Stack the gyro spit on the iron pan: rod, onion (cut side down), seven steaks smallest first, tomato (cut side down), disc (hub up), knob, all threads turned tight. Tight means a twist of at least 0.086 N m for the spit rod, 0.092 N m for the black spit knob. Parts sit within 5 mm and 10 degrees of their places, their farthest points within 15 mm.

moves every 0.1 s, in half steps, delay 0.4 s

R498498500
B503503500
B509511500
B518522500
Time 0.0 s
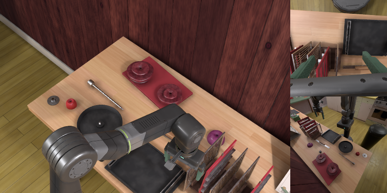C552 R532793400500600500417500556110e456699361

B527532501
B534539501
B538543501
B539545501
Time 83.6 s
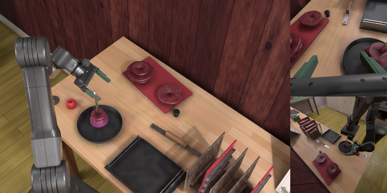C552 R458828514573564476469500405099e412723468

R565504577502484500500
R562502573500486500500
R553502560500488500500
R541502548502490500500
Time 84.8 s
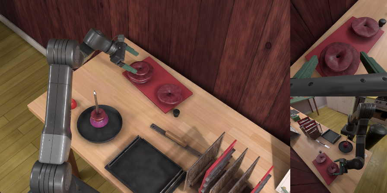C552 R491830555577564496494500400099e429741484

hold
R499498496
hold
R501496496
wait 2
R504504499500506500500
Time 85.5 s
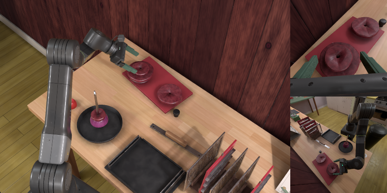C552 R491830555577564496494500400099e429741484

R506508499500514500500
R510514500500522500500
R514520501500526500500
R518528500500524500500
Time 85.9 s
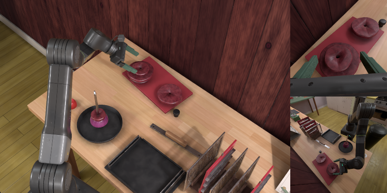C552 R491830554577564495494500400099e429741484

R519532496500518500500
R516528493500510500500
R511520494
hold
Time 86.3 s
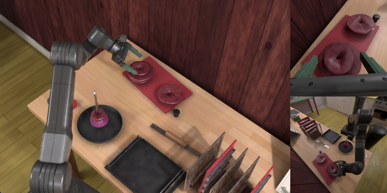C552 R494834555575564482477500403099e431748488

R503500497
R501498496500500500460
R500498498500500500460
R500498498500500500460
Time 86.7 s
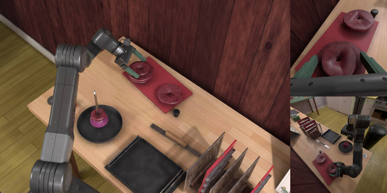C552 R497840555573564477471500404099e433755492

hold
R500498498502500500460
R500498498502500500490
R501498496500500500490
R501498496500500500490
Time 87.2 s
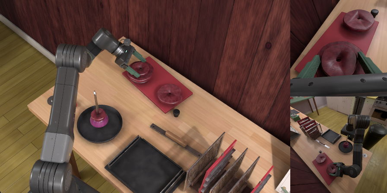C552 R497840555574564477471500404081e433756492

hold
R500498498
hold
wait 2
R501480496
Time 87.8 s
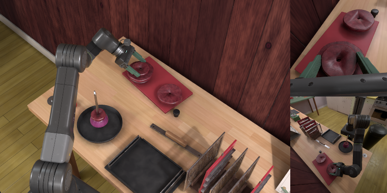C552 R497840555573564478471500404081e433755492

R506464493
R519458477500502500500
R535466460500504500500
R553482444500506500500
R566498430500508500500
R573506424500508500500
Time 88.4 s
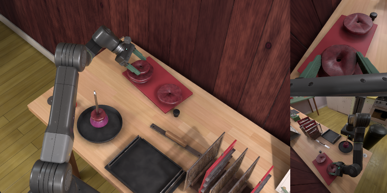C552 R498835554573564478471500404081e433753491

R574506422500508500500
R572506423500508500500
R569506425500508500500
R561514433500508500500
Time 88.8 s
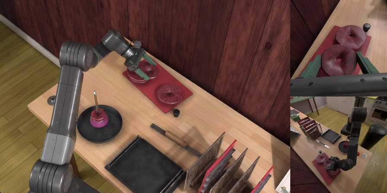C552 R510832541572564474466500406081e440746485

R548522449500508500500
R527530471500506500500
R508534490500504500500
R499528496
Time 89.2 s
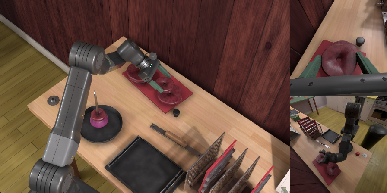C552 R526835524570564470460500408081e450741479

R498516498
R498508498
hold
hold
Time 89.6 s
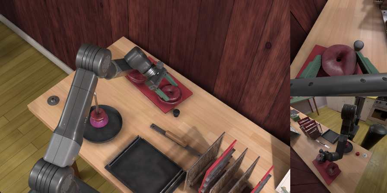C552 R531842519569564467457500410081e456744479

hold
hold
R500498498500500500516
hold
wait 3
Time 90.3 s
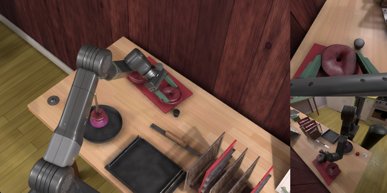C552 R531843519569564467457500410081e456745480

hold
R498488500
R498470500
R487454505505502495463
R468446516515506487500
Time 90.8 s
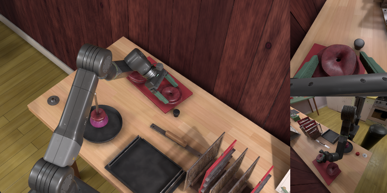C552 R531843519569564467457500410097e456745480

R453454527521508480500
R444472533525508477500
R441484537527508477500
R442486535529508478500
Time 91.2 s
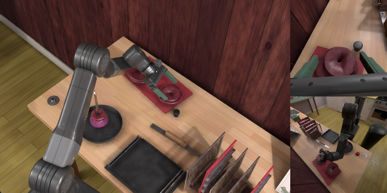C552 R529836520570563468455504411097e454742478

R443486535529506480500
R443486535531506480500
R443486535533506480500
R444488533532504482500
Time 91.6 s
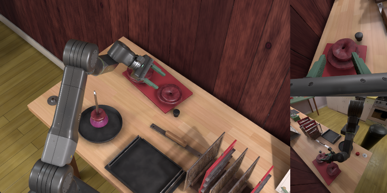C552 R517830528579556475453529417060e445738479

R444488531532502484500
R444486531534502485500
R446486533534502485500
R446486533534502487500
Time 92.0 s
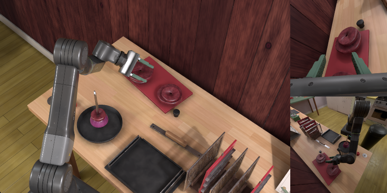C552 R504827536586548484456555429060e437738481

R448488532535500487500
R449488530535500489500
R455488527530500492500
R465490521524498493500
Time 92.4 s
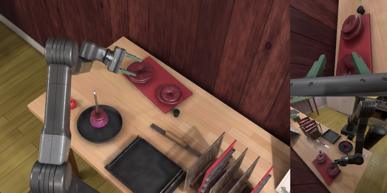C552 R492825544591540494463576446060e429739482

R474492515517498496500
R482494508513498497500
R489496504509500498500
R496498501504500499500
